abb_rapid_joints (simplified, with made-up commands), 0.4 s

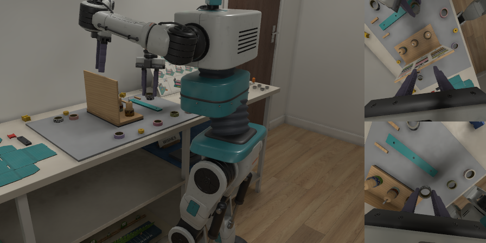R joints 99 36 -111 102 -78 66 135, 437 -112 908, -6 17 -98, -95 -30 0, 41. L joints 103 11 -93 67 94 -97 111, 555 75 1049, 9 13 -99, -83 56 0, 56. Torso joints 387. Base. Camera -456 1039 1359, 49 -79 -38, -85 -53 2
T_ROB_R: MoveAbsJ [99.5,35.6,-111.1,102.4,-77.9,66.1,134.7], v10, fine, tool0;
T_ROB_R: g_MoveTo 40.8;
T_ROB_L: MoveAbsJ [102.9,10.7,-93.4,67.0,93.7,-97.5,111.3], v10, fine, tool0;
T_ROB_L: g_MoveTo 55.7;
Set_torso [387.0];
Set_base [0.0,0.0,0.0];

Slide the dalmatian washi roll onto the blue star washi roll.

T_ROB_R: MoveAbsJ [100.3,20.6,-105.9,90.5,-73.2,70.0,138.2], v300, fine, tool0;
T_ROB_R: g_MoveTo 37.7;
T_ROB_L: MoveAbsJ [101.6,12.7,-95.4,60.5,85.6,-92.1,86.6], v300, fine, tool0;
Set_base [-0.2,0.0,0.0];
